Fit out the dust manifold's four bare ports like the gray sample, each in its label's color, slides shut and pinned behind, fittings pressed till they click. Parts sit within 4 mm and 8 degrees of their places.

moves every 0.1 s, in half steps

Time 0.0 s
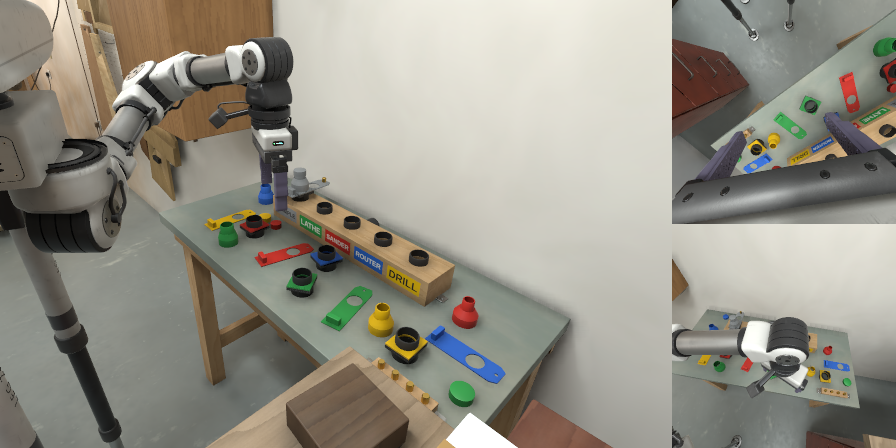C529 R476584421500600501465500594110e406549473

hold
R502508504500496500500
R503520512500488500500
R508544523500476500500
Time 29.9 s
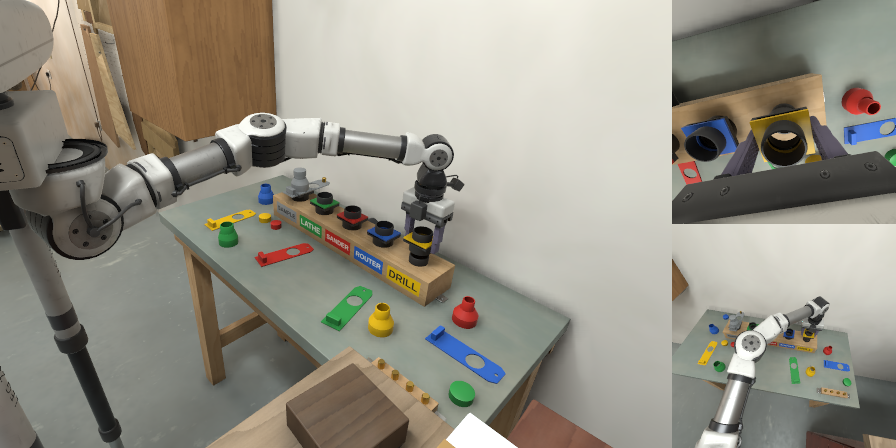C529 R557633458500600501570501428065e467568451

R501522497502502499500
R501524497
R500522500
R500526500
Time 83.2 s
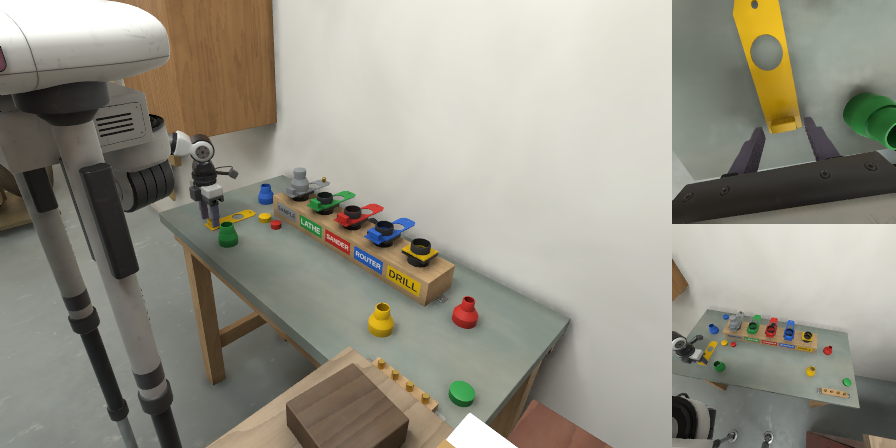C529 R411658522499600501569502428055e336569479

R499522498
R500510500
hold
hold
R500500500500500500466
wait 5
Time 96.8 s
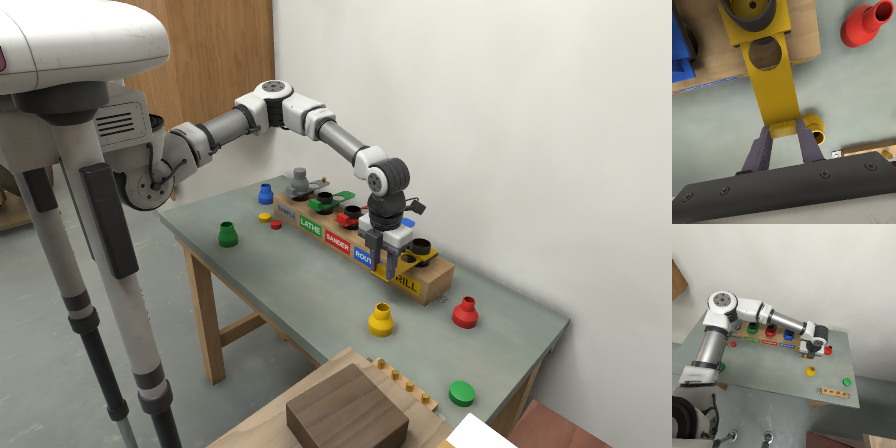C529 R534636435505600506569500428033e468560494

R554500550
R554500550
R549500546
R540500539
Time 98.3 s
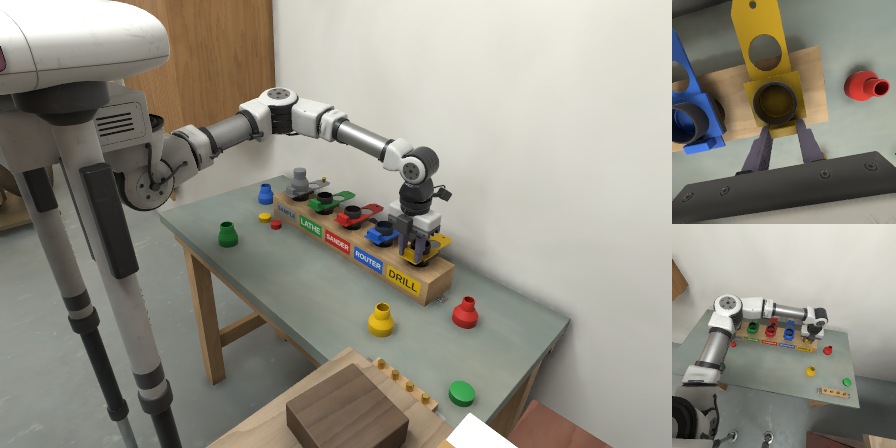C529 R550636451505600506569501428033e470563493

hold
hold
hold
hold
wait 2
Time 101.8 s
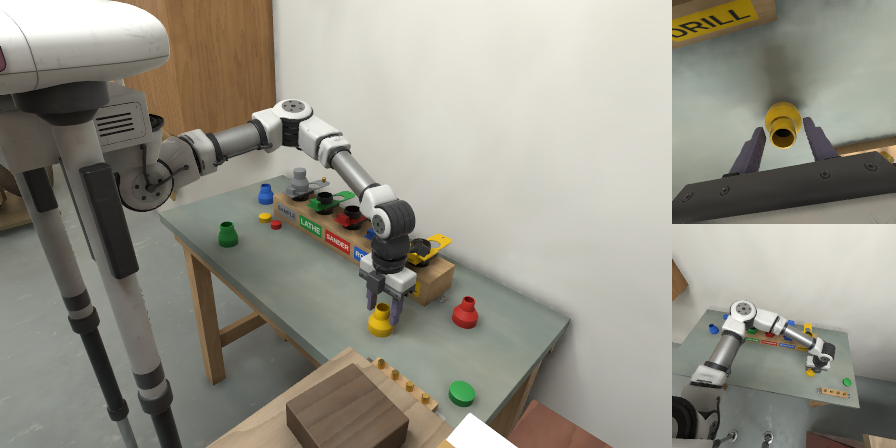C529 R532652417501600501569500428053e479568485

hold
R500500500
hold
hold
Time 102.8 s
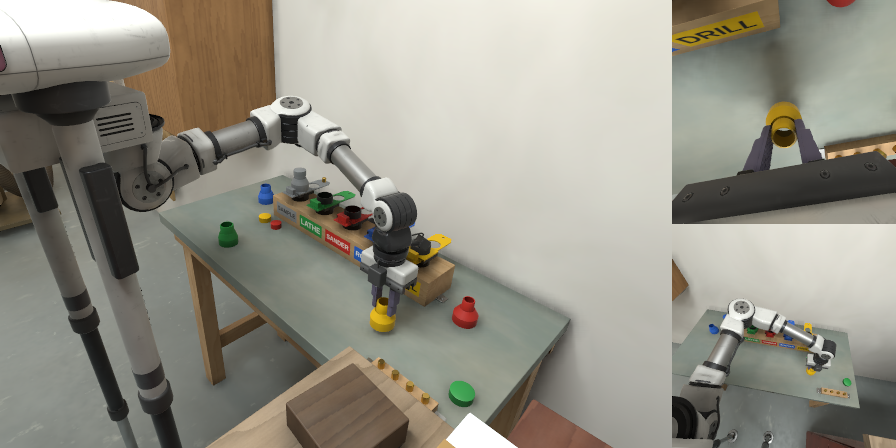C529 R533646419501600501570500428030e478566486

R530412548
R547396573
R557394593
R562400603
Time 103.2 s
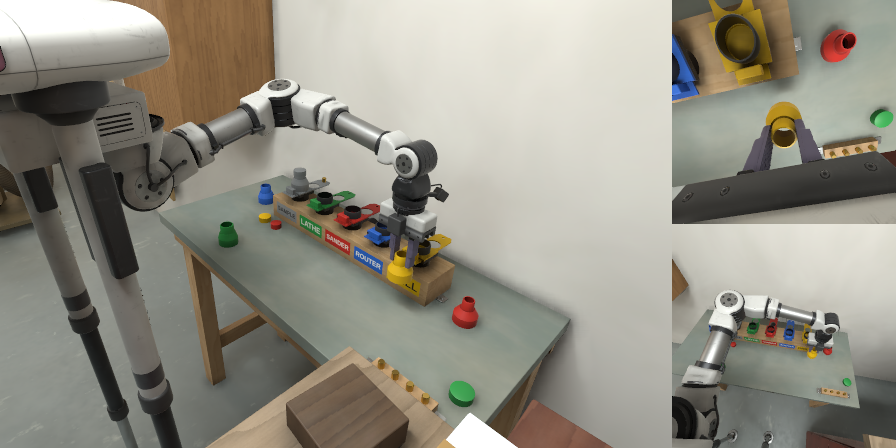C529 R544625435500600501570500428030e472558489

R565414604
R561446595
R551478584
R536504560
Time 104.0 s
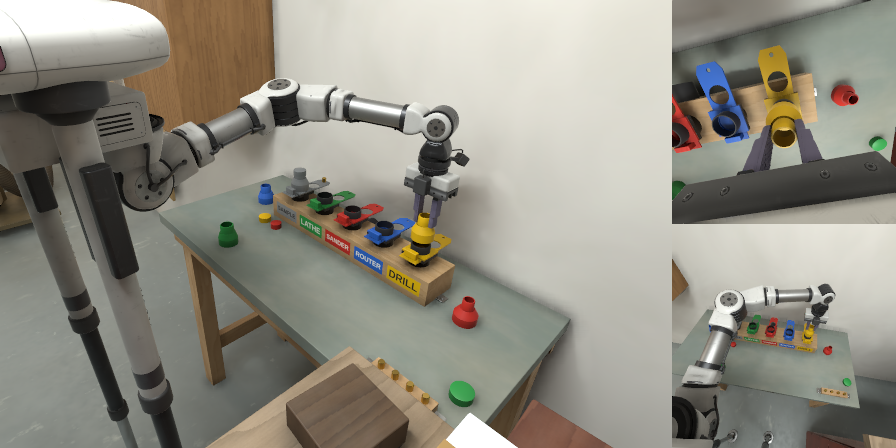C529 R557617458500600501570501429030e472557489

hold
hold
hold
R498512501
R498522501500502500500
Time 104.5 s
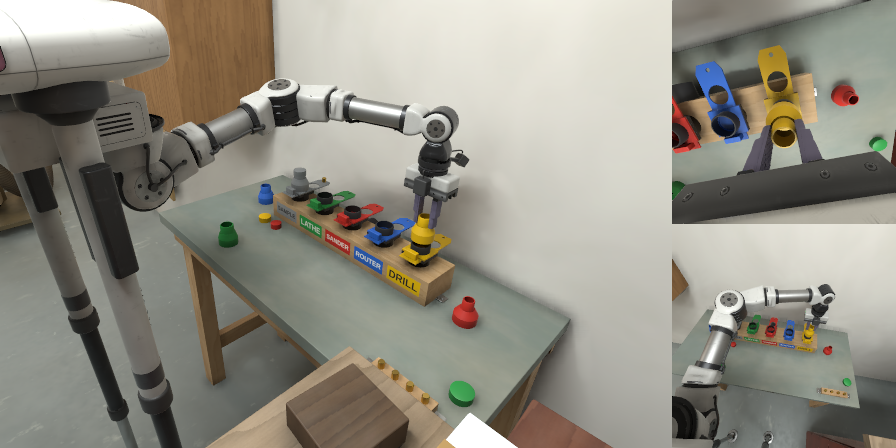C529 R557618458500600501570501429030e472558489

R500526500
R500522500
R499528498
R500534500
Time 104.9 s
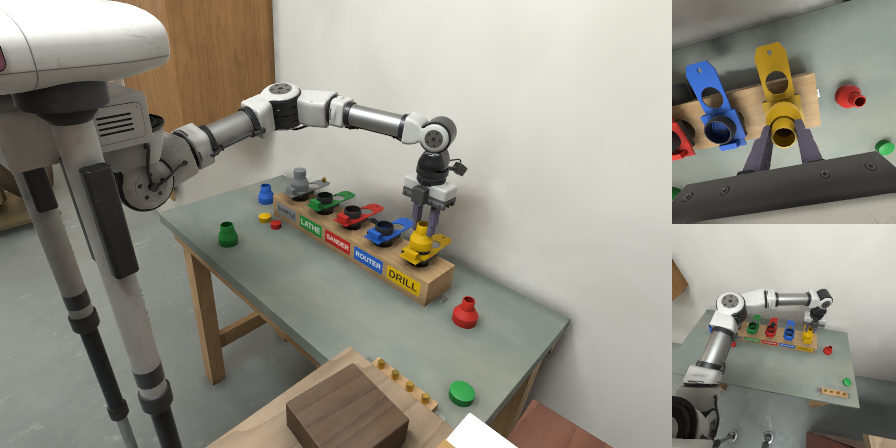C529 R557624458500600501569501428030e473560490

R500538500
R500538500
R500544500
R500548500
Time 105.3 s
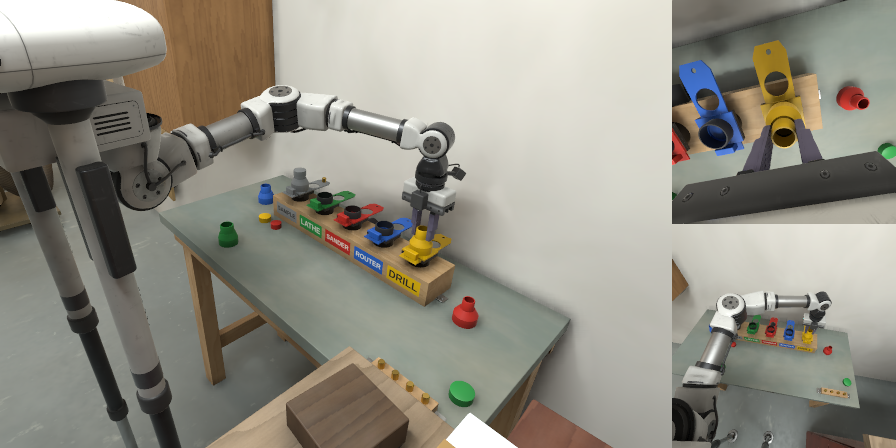C529 R557626458501600501570500428030e473562490

hold
hold
R500526500
R498506501500500500510
R498502501500500500508
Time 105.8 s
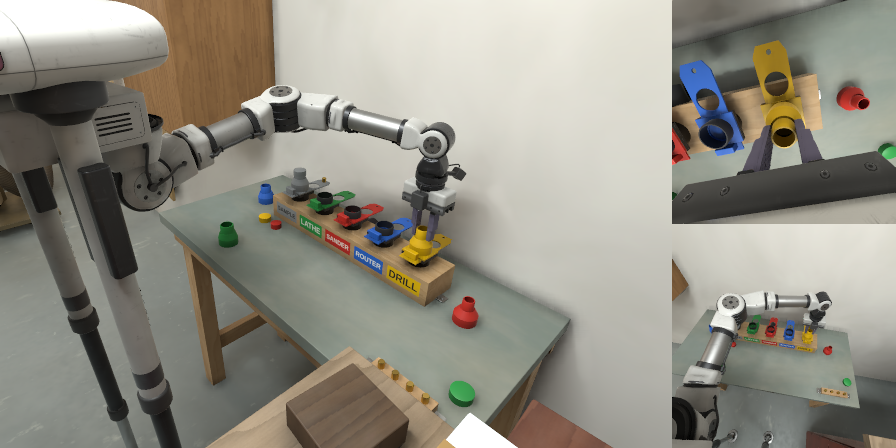C529 R557626458501600502570501428030e473561490

R500500500
hold
hold
hold
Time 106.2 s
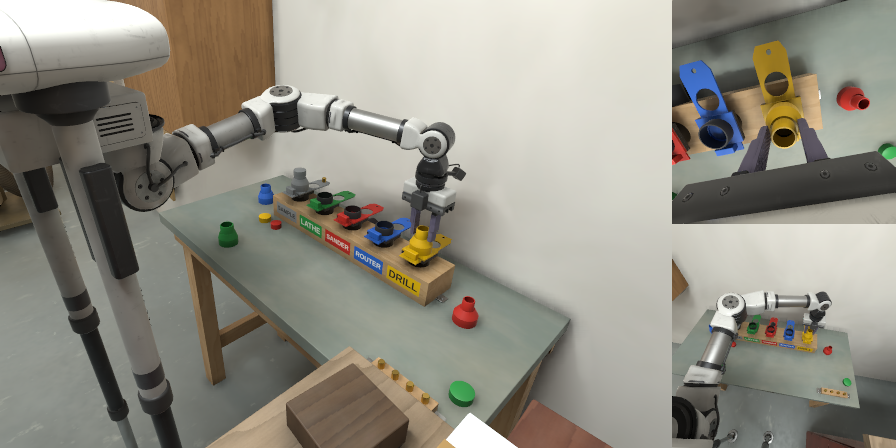C529 R557626458501600502570501428038e473561490

hold
hold
R500484500500500500509
R500464500
R506448493
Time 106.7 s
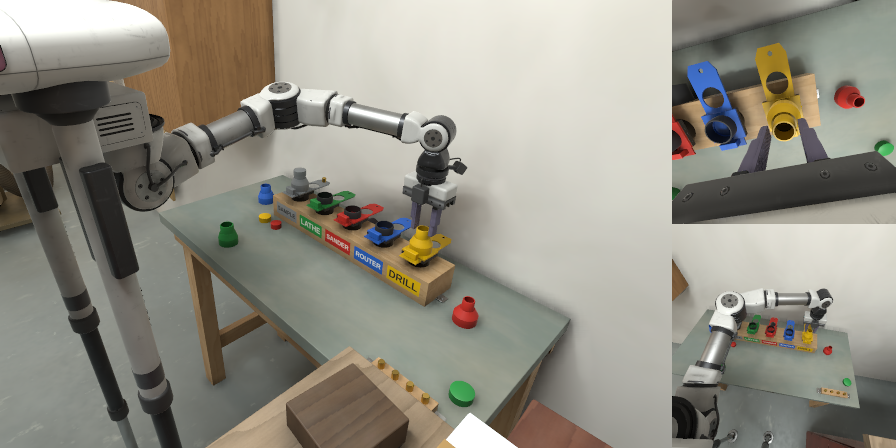C529 R557621458501600502570501428038e472559490

R513444481
R529464458
R544488436
R560516415
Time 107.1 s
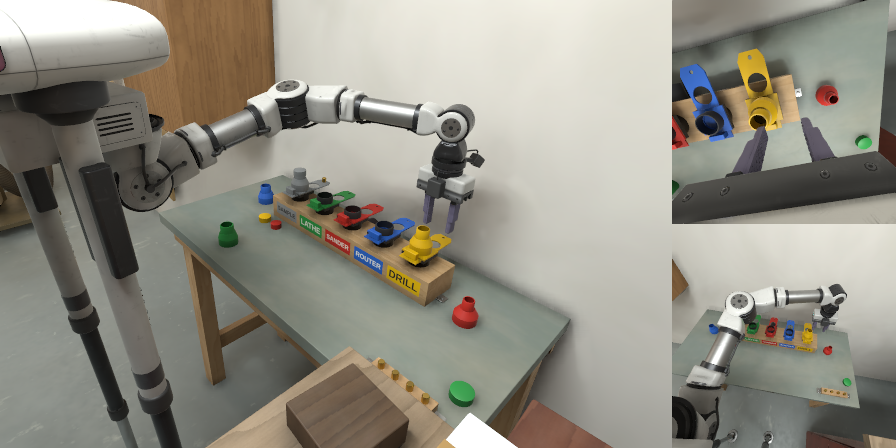C529 R565615448501600501570501428047e478557482

R570538402
R568568403498500501500
R559590416
R542596443500500500500
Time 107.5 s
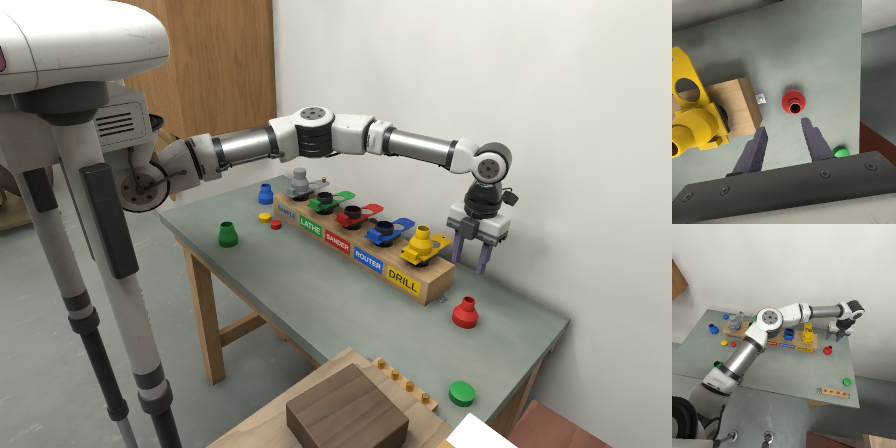C529 R578630428499600501569501428047e492566463

R526590466
R512568483
R505544496
R500518500
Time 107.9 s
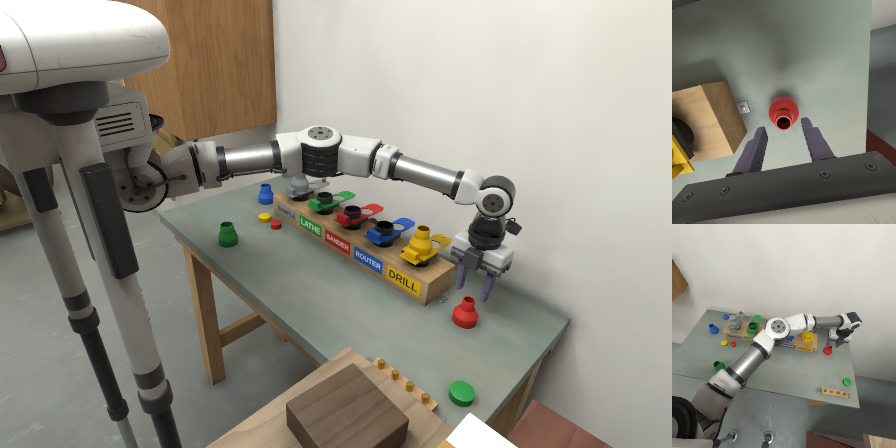C529 R580643426500600501569501428047e496575456

R500506500
hold
hold
R500508500
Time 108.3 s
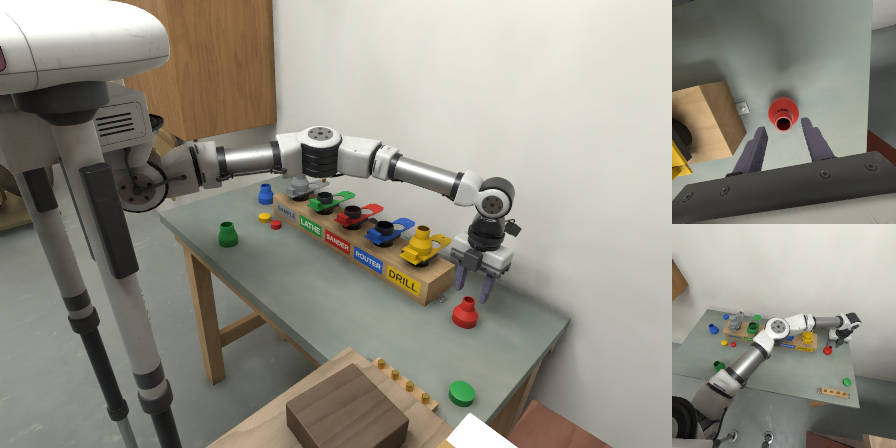C529 R580643425500600501569501428047e496575456

R500516500500498500500
R500530500
R500540500
R498536501
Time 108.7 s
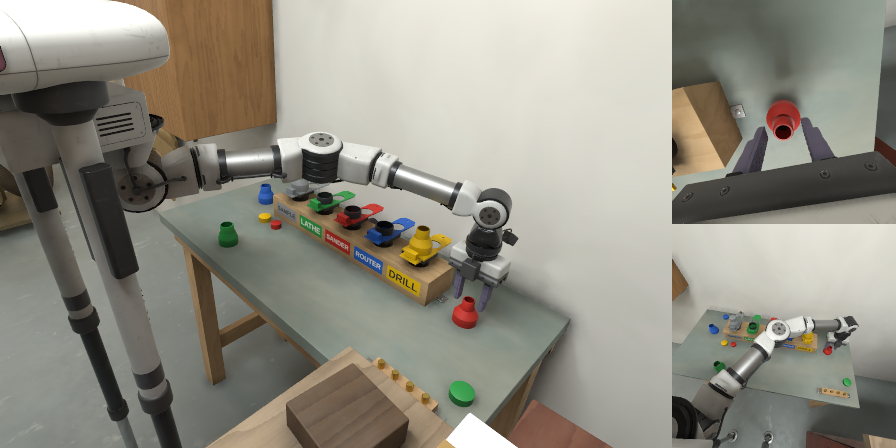C529 R580650425500600501570501429047e496578456

R500524500
R500510500
hold
R500500500500500500466
hold
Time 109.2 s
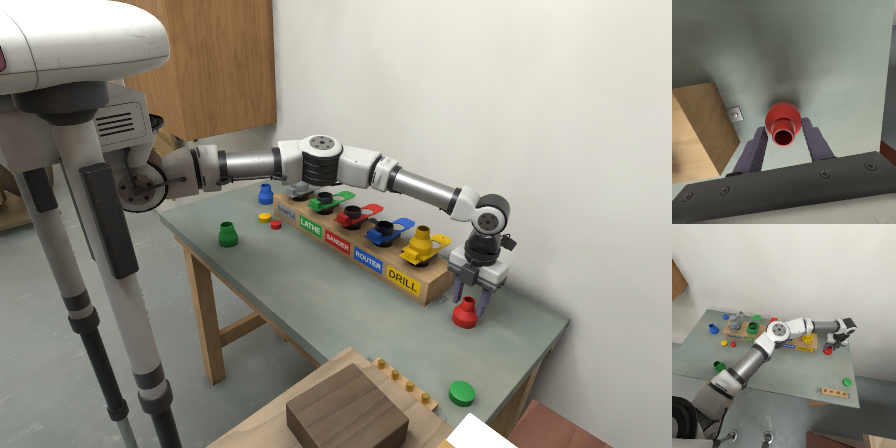C529 R580652425500600501570501429047e496580456

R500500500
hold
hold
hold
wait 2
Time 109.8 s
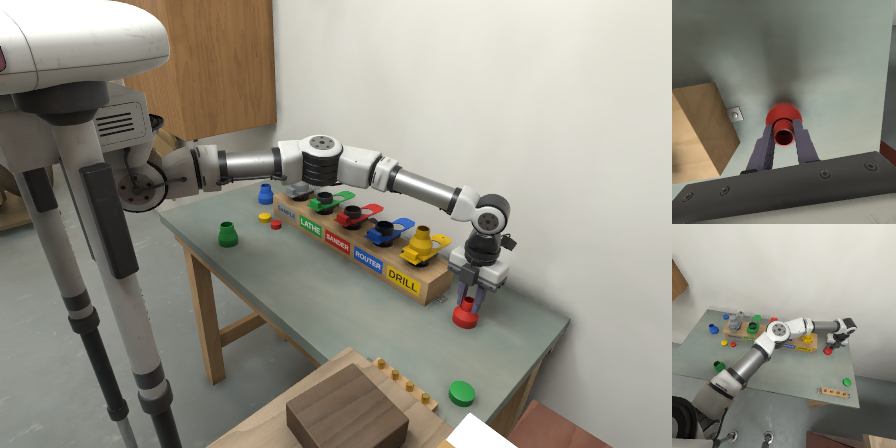C529 R580652425500600501570501429025e496580456

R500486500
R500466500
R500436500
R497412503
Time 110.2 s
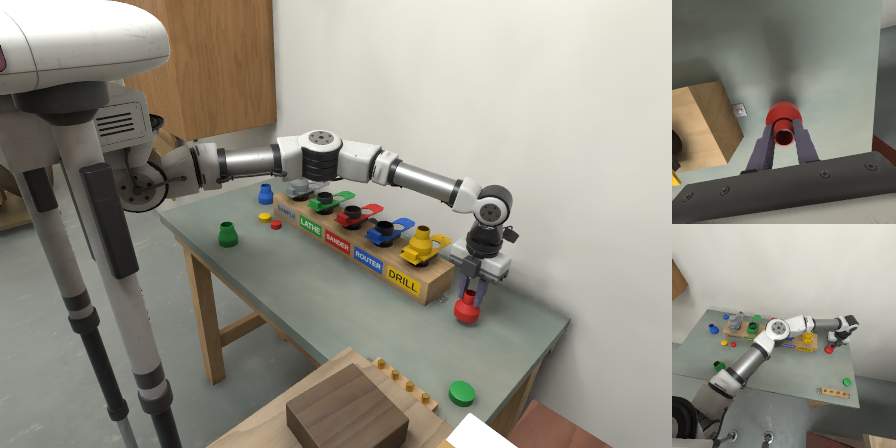C529 R580644425500600501570501429026e496576456

R489396514
R476392529
R455392551
R439394569
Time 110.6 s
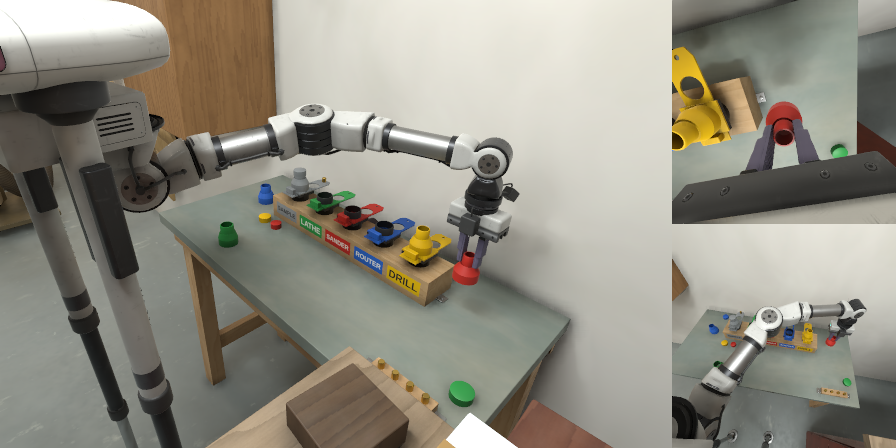C529 R575622431500600501570501429026e491563465

R427406586
R420424594
R417454597e419474592
R418480599e416486586
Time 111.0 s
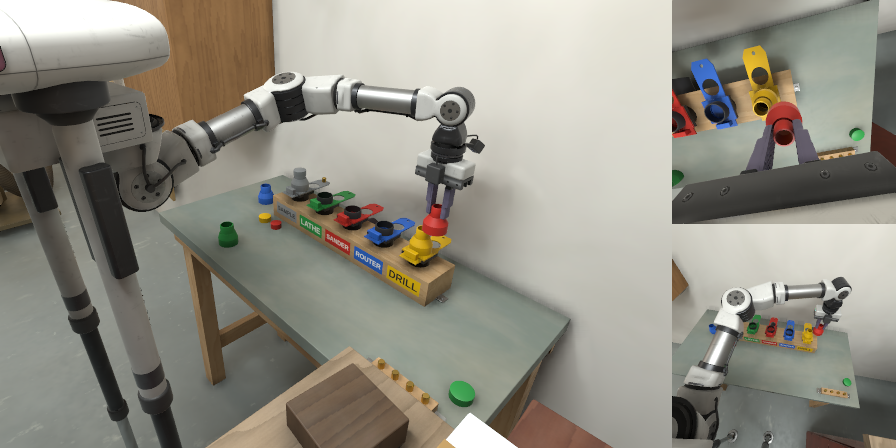C529 R559605451501600501570500429025e475553485

R418498599e413492579
R419504596
R419512596
R419518596
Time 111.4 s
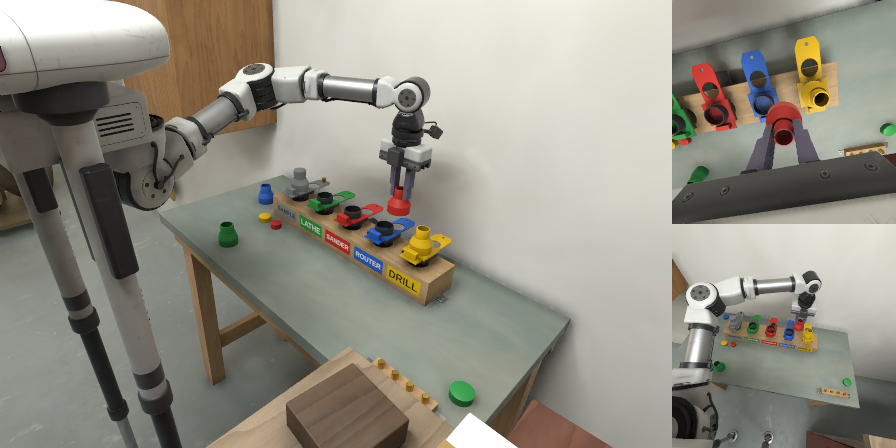C529 R541606472500600501570501429025e455551500

R419524596
R420528596
R427530586
R436530573
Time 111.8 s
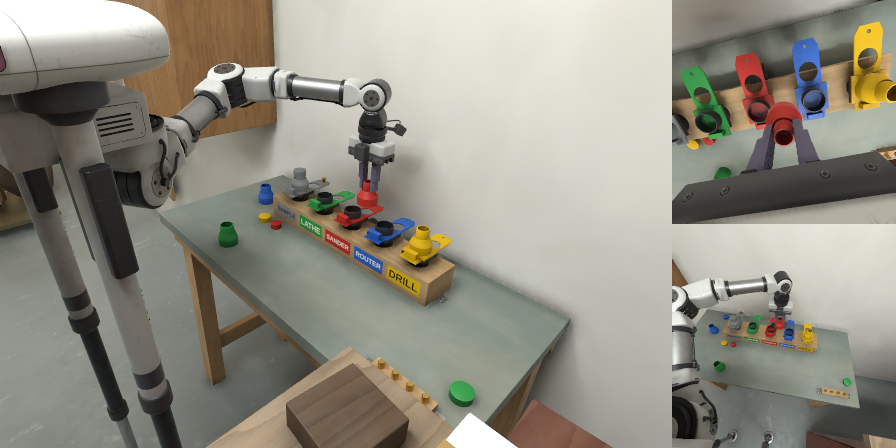C529 R524611492500600501570500429025e436554510

R456528553
R475524531
R489518514
R497510503
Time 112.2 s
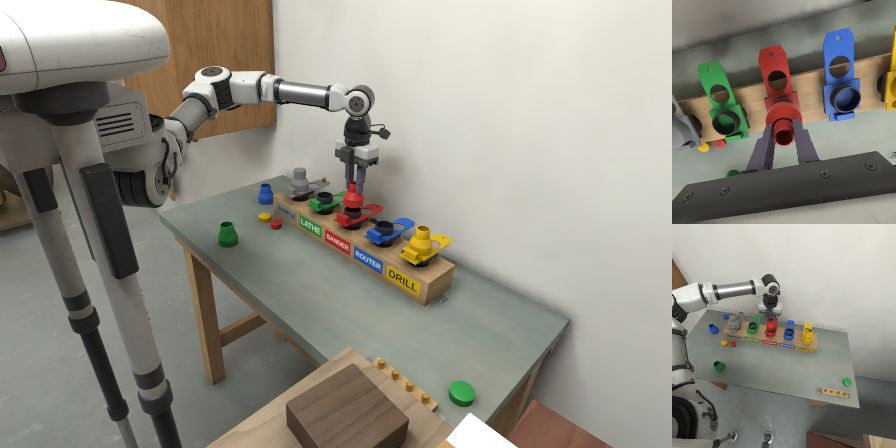C529 R518616500500600501570501429025e428556513

R500504500
hold
hold
R500512500
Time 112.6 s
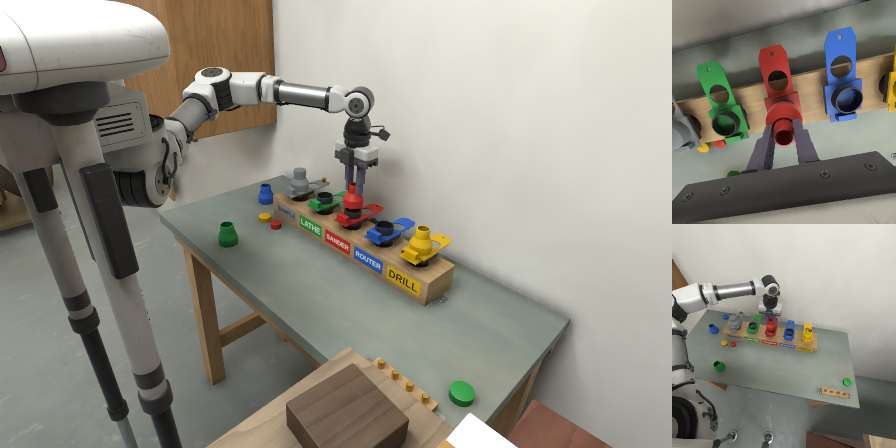C529 R518617500500600501570501429025e428556513

R500522500
R502524499
R502522499
R500528500
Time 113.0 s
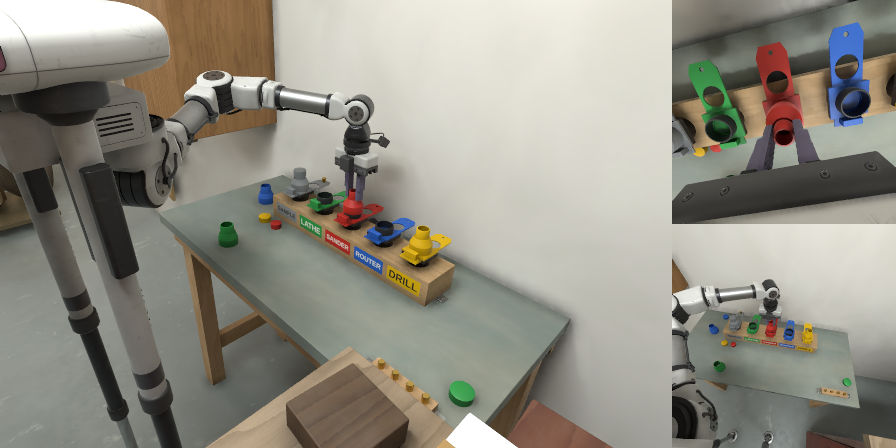C529 R518622500500600501570501429025e428558513

R500536500
R500538500
R500536500
R500542500
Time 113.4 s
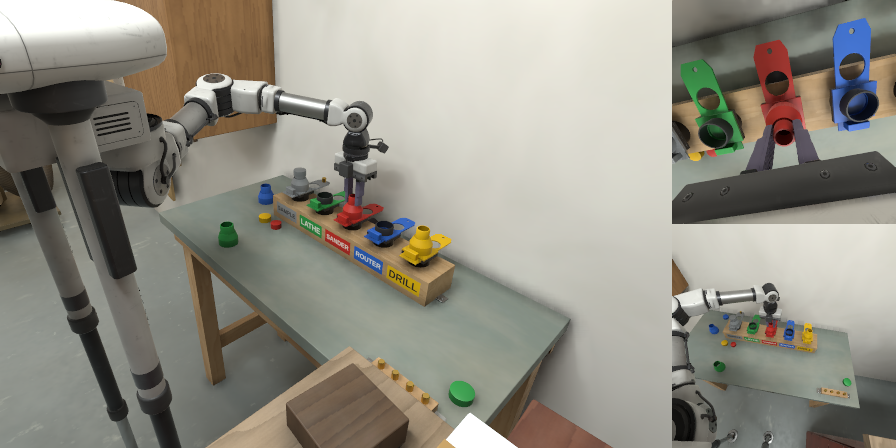C529 R518626500501600502570501429026e429561514

R500548500
R500548500498500501500
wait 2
R500524500
R500504500500500500510
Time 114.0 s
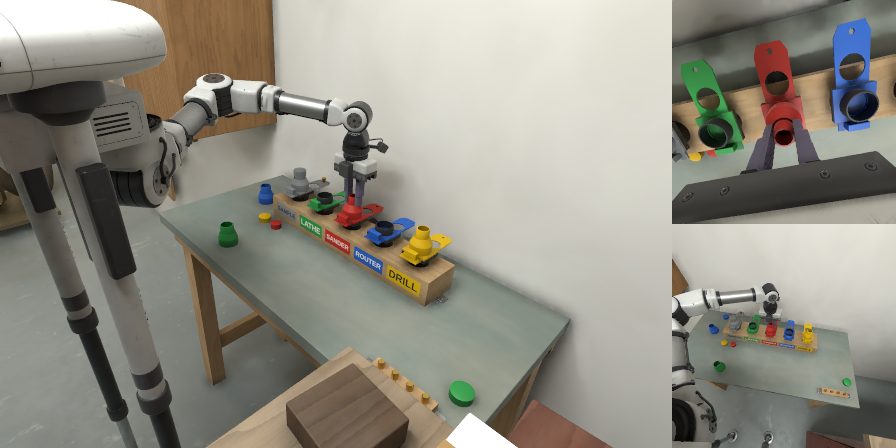C529 R518626500501600502570501429025e428561514

R500500500500500500508
hold
hold
hold
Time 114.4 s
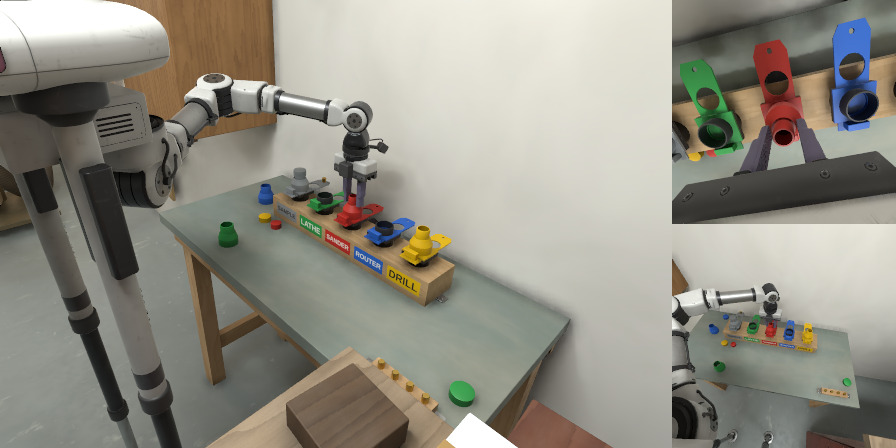C529 R518626500501600502570501429035e428560514

hold
hold
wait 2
R500482500500500500522
R500462500
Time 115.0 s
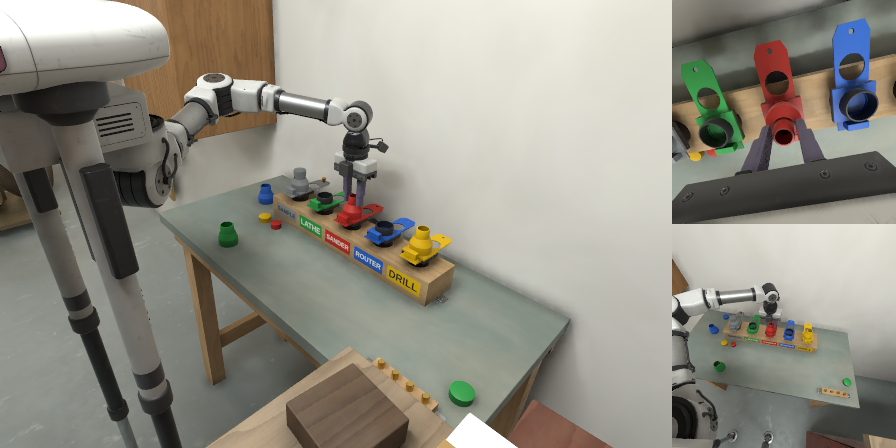C529 R518624500501600502570501429033e428559514

R495440504
R488428512
R468440530
R448466550e443494506
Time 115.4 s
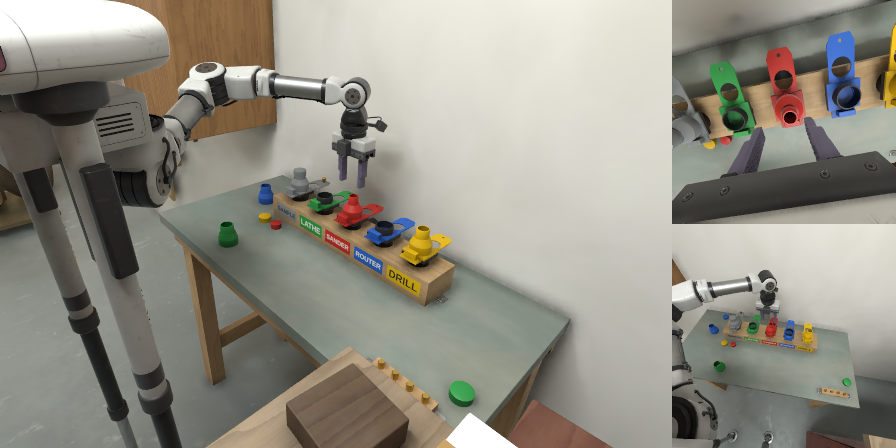C529 R514611503501600502570501429055e424553513

R425488572
R411498584
R402500593
R401500596
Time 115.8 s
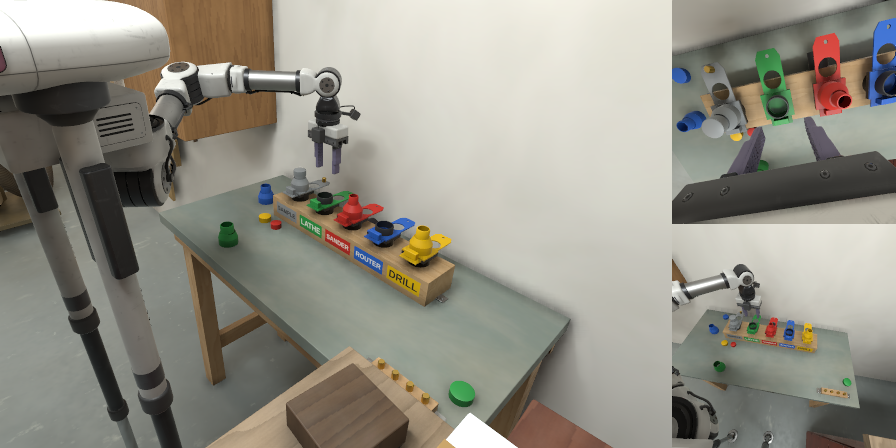C529 R496609520501600501570500429055e405554514

R401502596
R401506596499498503500
R401516596
R401532596
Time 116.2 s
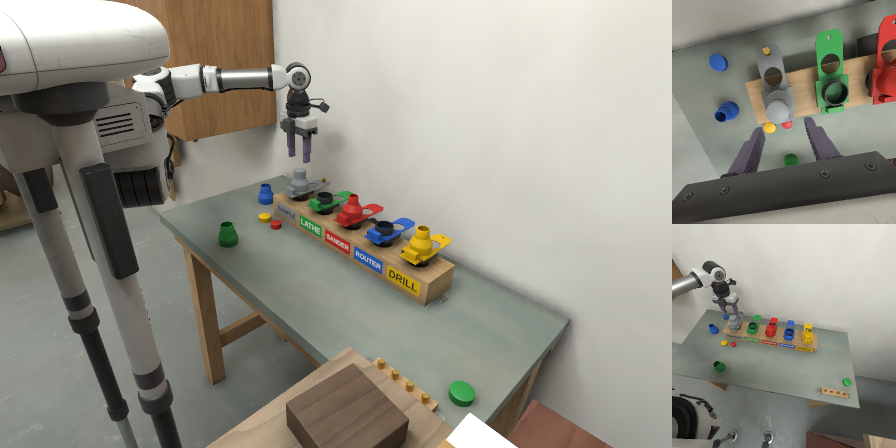C529 R475611541500600501571501429055e389557512

R401554596
R403572595
R412584586
R426588573
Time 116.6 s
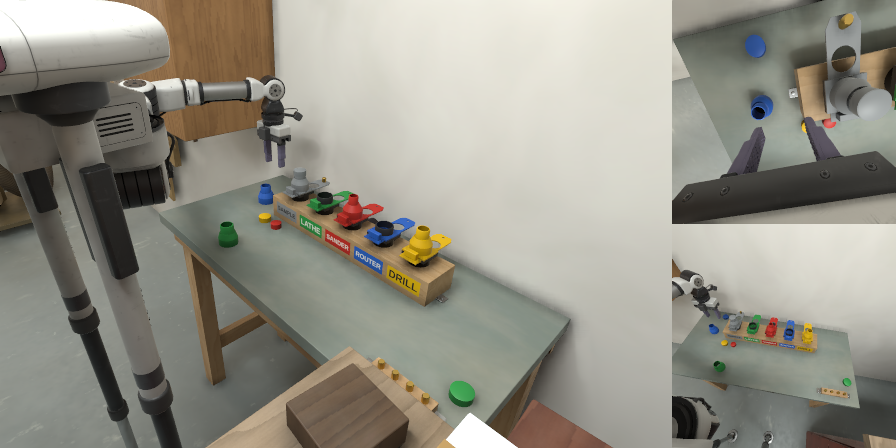C529 R454625561499600500571500429055e378566511

R447584553
R467574533
R486554513
R497532503
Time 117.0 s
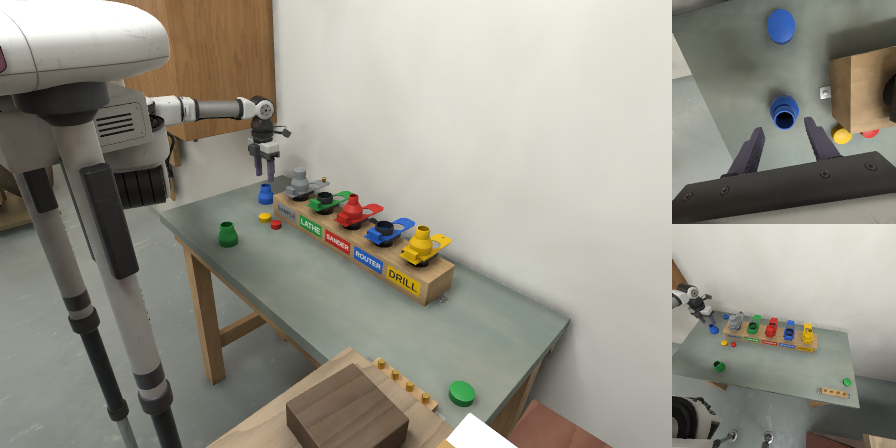C529 R445641568499600500571501429055e376574511

R502514499
hold
hold
hold
R502508499
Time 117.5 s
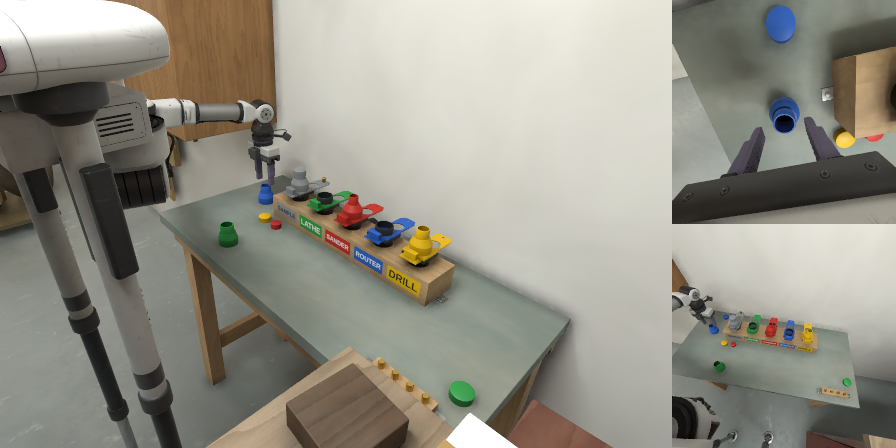C529 R446643568499600501571501429055e376575511

R502518499
R502530499
R502538499
R502534499
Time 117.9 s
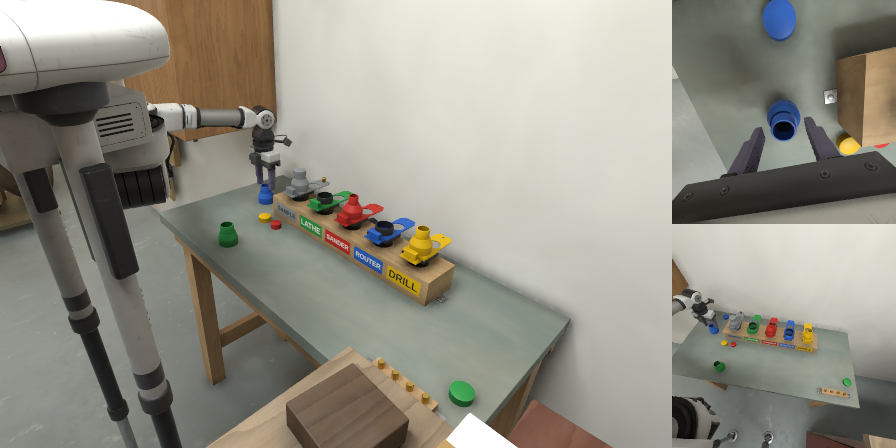C529 R446648568499600500571501429055e376578512

R500524500
hold
hold
R500500500500500500466
hold
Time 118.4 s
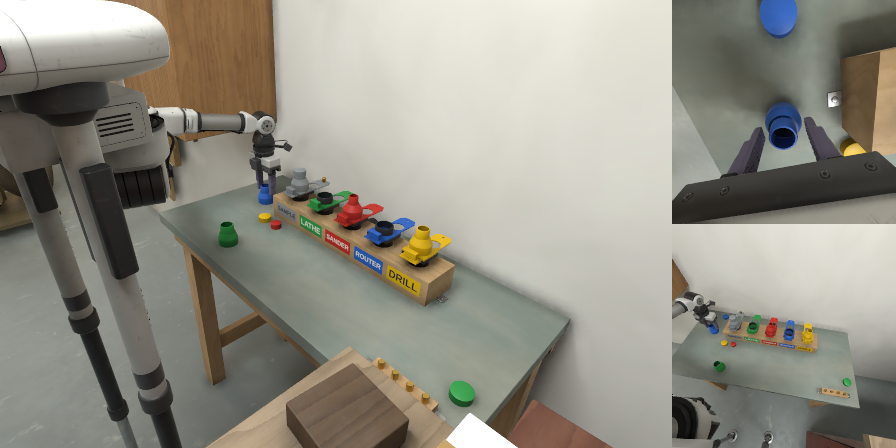C529 R446651568499600501571501429055e377579512

hold
hold
hold
hold
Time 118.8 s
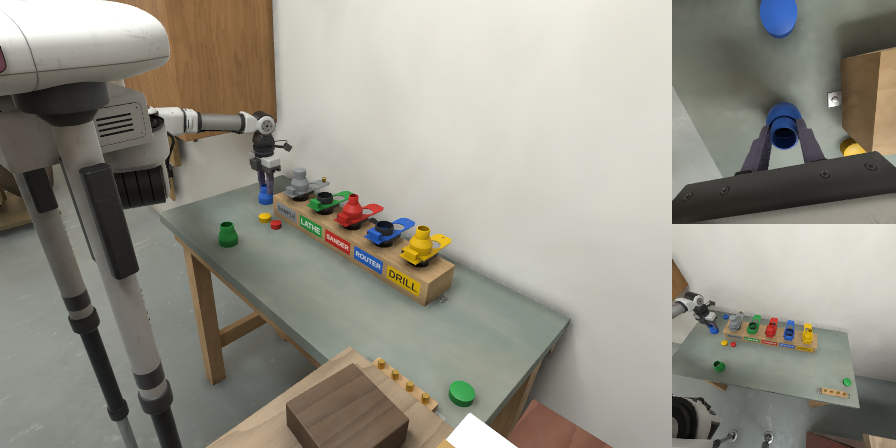C529 R446651568499600500571501429034e377579512

hold
hold
R500484500
R500466500
R502436499
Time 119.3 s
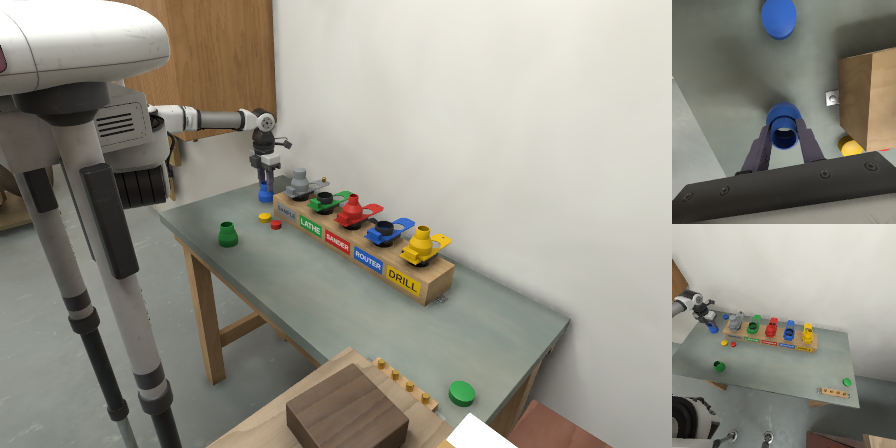C529 R446648568499600501571501429033e376578512

R503414497
R515398484e500454496
R532394468e507452497
R555392447
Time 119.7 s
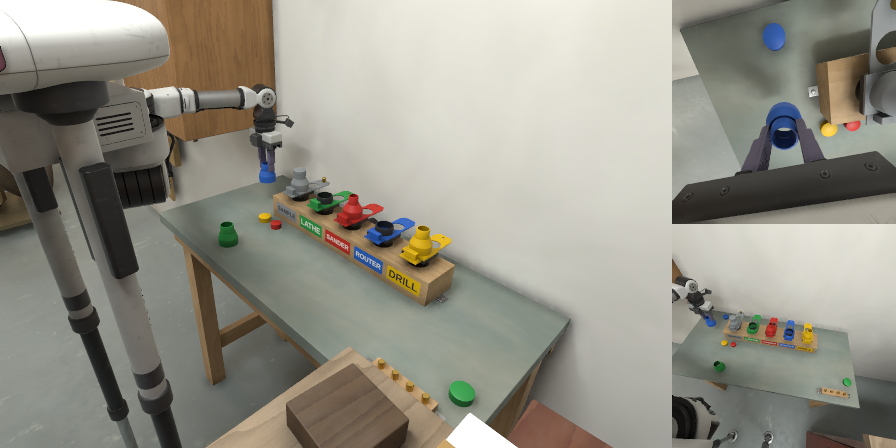C529 R449627565499600501571501429033e377568511

R571394430
R584398418
R589408411
R591432410
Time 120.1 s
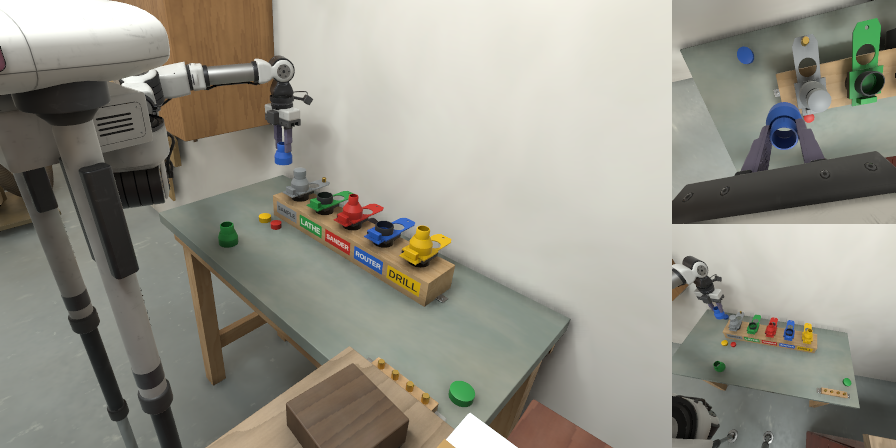C529 R467606548499600501571501429033e385555511

R591460410
R591482410
R592496412
R592500412
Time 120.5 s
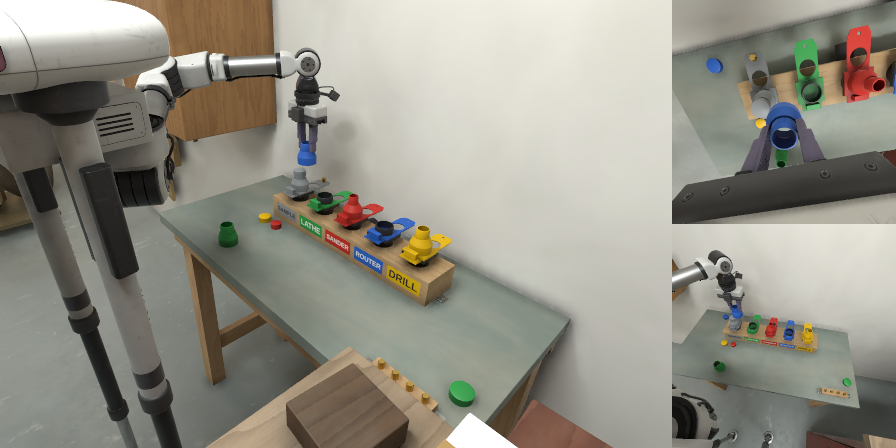C529 R486600529499600501571501429033e398550512

R591502410
R589500411
R592500412
R592504412
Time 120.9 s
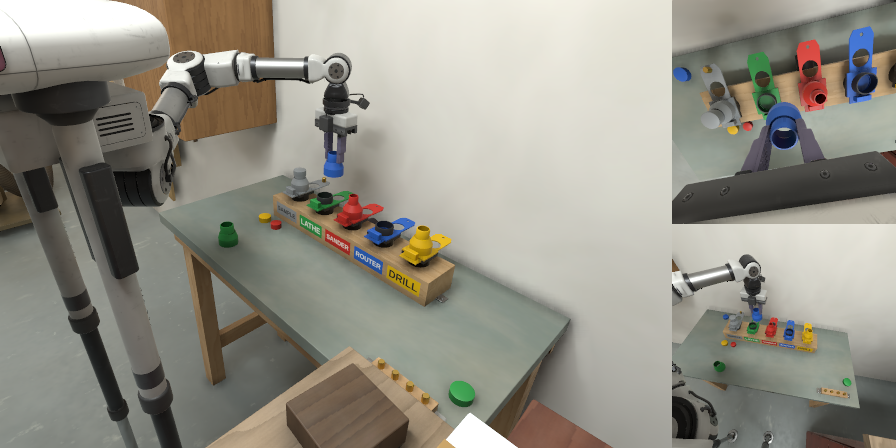C529 R506600510499600501571501429033e416547512

R592510412e595504487
R590522413e596512485
R590534413e598516479
R583544421e590518476
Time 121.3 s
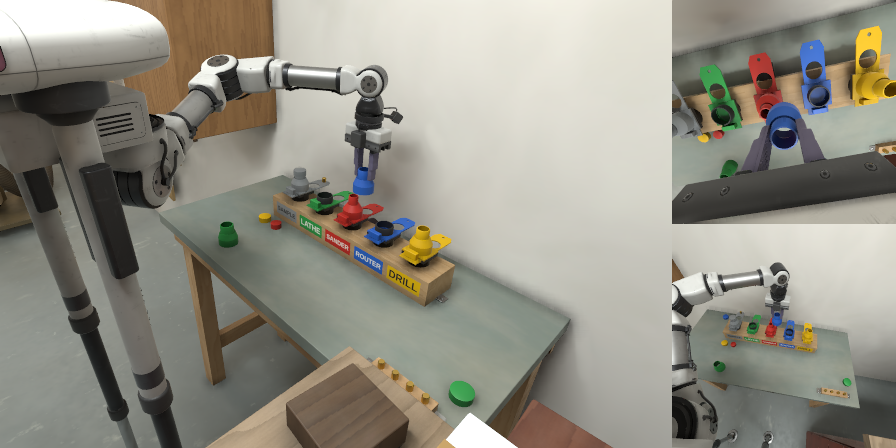C529 R526605491499600501571501429033e437549508

R570548431e580524477
R548546452
R529542472
R515530489
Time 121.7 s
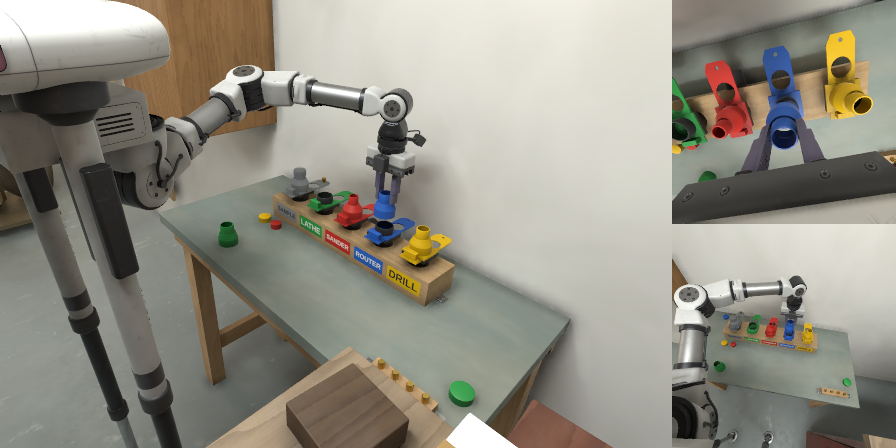C529 R537615479500600501571501429033e450554504

R504520498
R500508500
hold
hold
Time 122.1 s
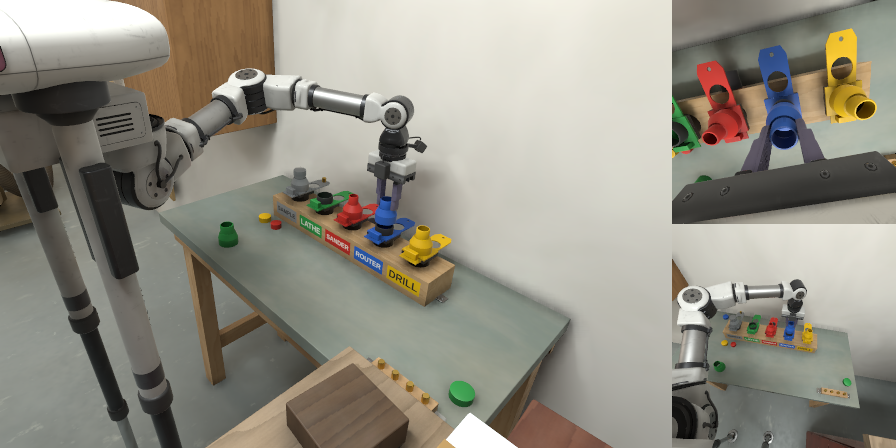C529 R538617479500600501571501429033e451555504

R500512500502500499500
R500522500
R498524501
R498522501
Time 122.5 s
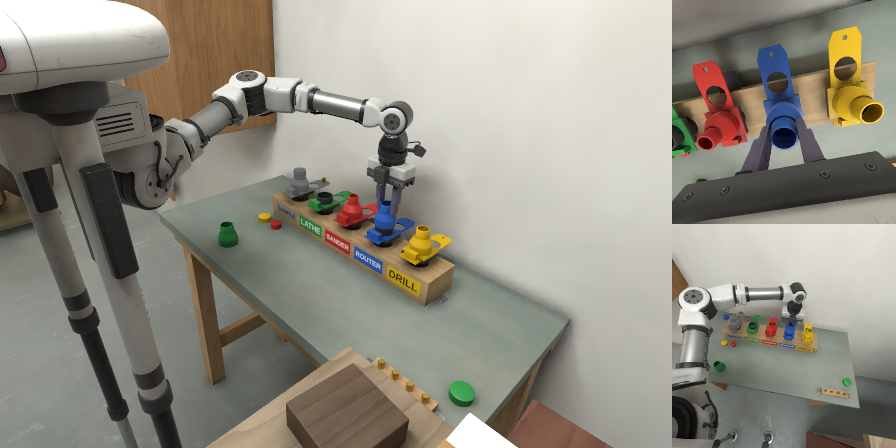C529 R538621479500600502571501429033e451557505

R500528500
R500534500
R500538500
R500538500
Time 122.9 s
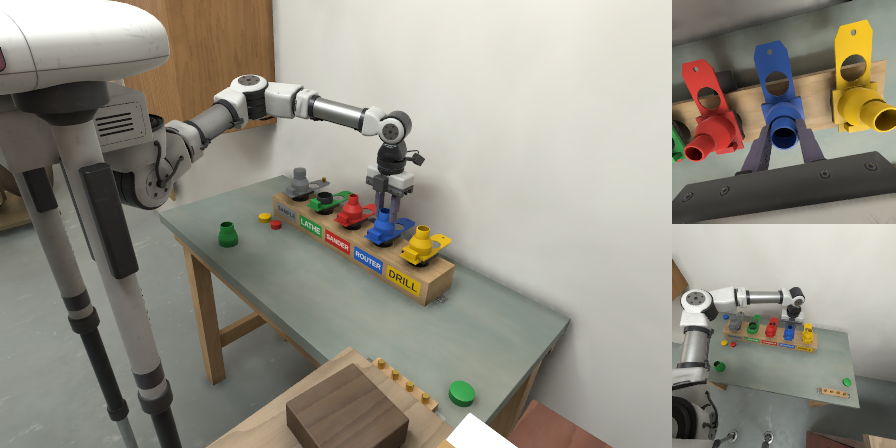C529 R538626479500600502571501429033e452559505

R500542500
R500548500
hold
R500548500498500501500
hold
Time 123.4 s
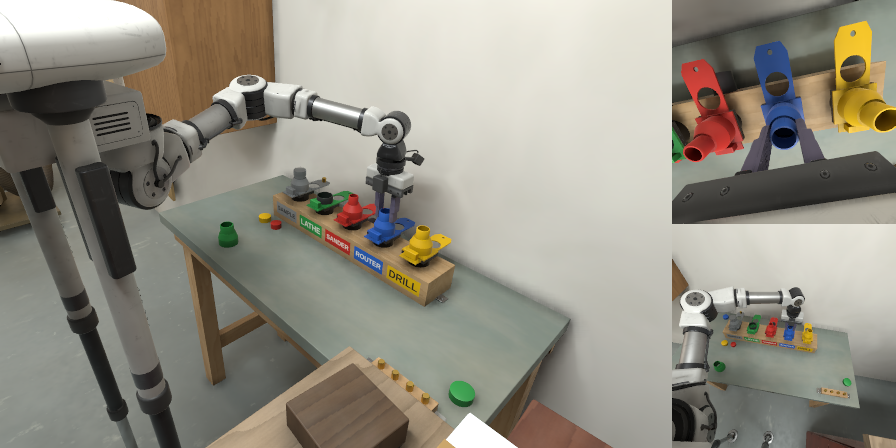C529 R538626479501600502571501429033e452559505

hold
R500524500500500500500
R500504500500500500510
R500500500500500500508
hold
